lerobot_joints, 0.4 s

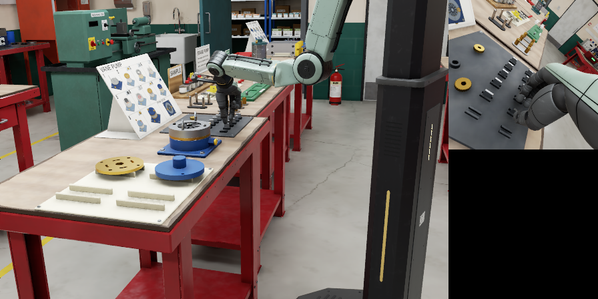R joints -4 8 87 -38 -84 74, 583 -86 47, 1 -5 -100, 34 -94 5, 18, tips 20 38 149, 30 76 150, 8 75 150, -13 48 80. Torso joints 813. Base. Camera -507 1352 490, 58 -76 -30, -80 -60 -2
{"j1.pos": -4.3, "j2.pos": 8.5, "j3.pos": 86.9, "j4.pos": -38.4, "j5.pos": -84.3, "j6.pos": 74.3, "grip.pos": 16, "thumb_x.pos": 19.6, "thumb_y.pos": 38.0, "thumb_z.pos": 149.0, "index_x.pos": 30.4, "index_y.pos": 75.7, "index_z.pos": 149.8, "middle_x.pos": 8.1, "middle_y.pos": 74.5, "middle_z.pos": 150.0, "ring_x.pos": -13.4, "ring_y.pos": 48.3, "ring_z.pos": 79.8, "t1.pos": 813.4, "forward.pos": 0.0, "left.pos": 0.0, "turn_left.pos": 0.0}

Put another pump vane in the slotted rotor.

{"j1.pos": -4.5, "j2.pos": 8.3, "j3.pos": 84.4, "j4.pos": -39.0, "j5.pos": -81.8, "j6.pos": 76.5, "grip.pos": 4, "thumb_x.pos": 19.6, "thumb_y.pos": 45.6, "thumb_z.pos": 149.0, "index_x.pos": 30.4, "index_y.pos": 69.5, "index_z.pos": 149.8, "middle_x.pos": 8.1, "middle_y.pos": 66.2, "middle_z.pos": 150.1, "ring_x.pos": -13.5, "ring_y.pos": 48.2, "ring_z.pos": 79.2, "t1.pos": 813.4, "forward.pos": 0.0, "left.pos": 0.0, "turn_left.pos": 0.0}
